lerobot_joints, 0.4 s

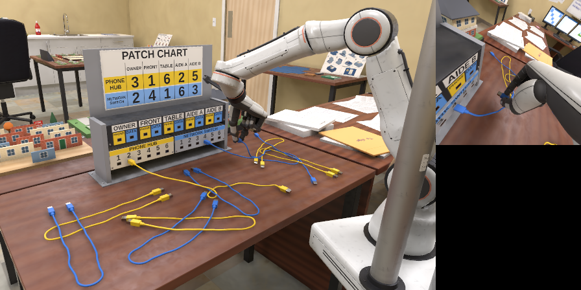R joints -40 20 96 -65 84 101, 598 254 98, 18 8 -98, 41 -91 0, 1, tips 23 51 176, 23 81 178, 10 65 88, -14 62 79, -31 60 72. Torso joints 330. Base. Camera -505 655 508, 90 -26 -36, -27 -96 2
{"j1.pos": -39.5, "j2.pos": 19.5, "j3.pos": 95.8, "j4.pos": -65.4, "j5.pos": 84.1, "j6.pos": 101.0, "grip.pos": 1, "thumb_x.pos": 22.9, "thumb_y.pos": 50.6, "thumb_z.pos": 176.3, "index_x.pos": 22.6, "index_y.pos": 80.9, "index_z.pos": 177.7, "middle_x.pos": 9.5, "middle_y.pos": 64.5, "middle_z.pos": 87.9, "ring_x.pos": -14.1, "ring_y.pos": 61.7, "ring_z.pos": 78.9, "little_x.pos": -31.4, "little_y.pos": 60.1, "little_z.pos": 71.7, "t1.pos": 330.5, "forward.pos": 0.0, "left.pos": 0.0, "turn_left.pos": 0.0}

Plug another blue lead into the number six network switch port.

{"j1.pos": -38.5, "j2.pos": 24.6, "j3.pos": 91.5, "j4.pos": -65.6, "j5.pos": 79.2, "j6.pos": 103.0, "grip.pos": 0, "thumb_x.pos": 23.8, "thumb_y.pos": 63.1, "thumb_z.pos": 172.9, "index_x.pos": 24.4, "index_y.pos": 69.3, "index_z.pos": 173.7, "middle_x.pos": 9.6, "middle_y.pos": 64.5, "middle_z.pos": 88.9, "ring_x.pos": -14.2, "ring_y.pos": 61.8, "ring_z.pos": 78.9, "little_x.pos": -30.8, "little_y.pos": 59.8, "little_z.pos": 71.8, "t1.pos": 330.5, "forward.pos": 0.0, "left.pos": 0.0, "turn_left.pos": 0.0}
